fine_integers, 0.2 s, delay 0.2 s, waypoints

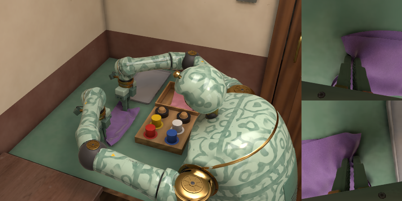R 652 -210 14, 1 9 -100, 1 -100 -9, 8. L 637 2 14, 0 -9 -100, 1 -100 9, 6. Base. Camera -38 807 955, 39 -70 -59, -88 -47 -3
65227,-20954,1395,-30508,-187,-236,835,63731,178,1361,30563,145,-70,571,0,0,0

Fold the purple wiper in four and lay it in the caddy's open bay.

65173,-20448,771,-30408,-227,-199,436,63727,-186,948,30538,161,-98,614,-1,0,-2
